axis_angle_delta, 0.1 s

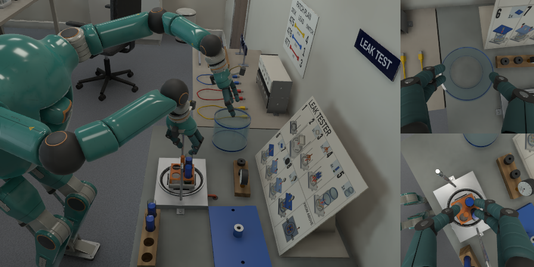R 588 -3 146, 7 32 -95, 99 -15 2, 25, tips 0 -22 146, 12 20 147, -12 21 147. L 688 257 165, 41 4 -91, 11 -99 1, 81, tips 0 50 146, 12 -48 146, -12 -49 146. Base. Camera 797 -786 775, -17 80 -58, 97 25 6

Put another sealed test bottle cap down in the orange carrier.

right position: -1.7 -2.4 1.9; rotation: 0.05 -0.03 -1.00 13.0; thumb: 0.0 0.1 0.0; index: 0.0 0.0 0.0; middle: 0.0 0.0 0.0
left position: 0.0 0.0 0.0; gripper: 8.1; thumb: 0.0 0.0 0.0; index: 0.0 -0.1 0.0; middle: 0.0 0.0 0.0
base: 0.0 0.0 0.0
